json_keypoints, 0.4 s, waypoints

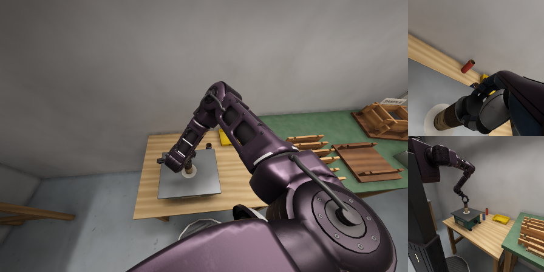R 441 -83 310, 0 0 -100, 78 -63 0, 34, tips 13 17 104, 18 64 105, 3 64 105, -11 60 102, -23 61 92. Base. Head -25 53. Camera 118 -32 931, 54 -25 -80, -42 -91 0
{"arm": {"points": [440.9, -83.0, 429.8, 419.7, -65.8, 309.9, 461.7, -99.7, 309.7], "thumb": [13.2, 17.2, 104.2], "index": [17.9, 63.9, 105.1], "middle": [2.9, 63.9, 104.9], "ring": [-10.5, 59.6, 102.1], "little": [-23.0, 61.3, 91.7]}, "base": [0.0, 0.0, 0.000], "head": [-0.434, 0.929]}

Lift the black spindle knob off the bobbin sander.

{"arm": {"points": [441.5, -85.3, 430.6, 421.7, -89.1, 310.7, 460.2, -80.1, 310.5], "thumb": [15.0, 48.8, 92.4], "index": [17.0, 42.3, 100.2], "middle": [3.9, 51.4, 101.9], "ring": [-10.5, 56.4, 102.1], "little": [-23.0, 58.2, 91.7]}, "base": [0.1, 0.1, 0.000]}
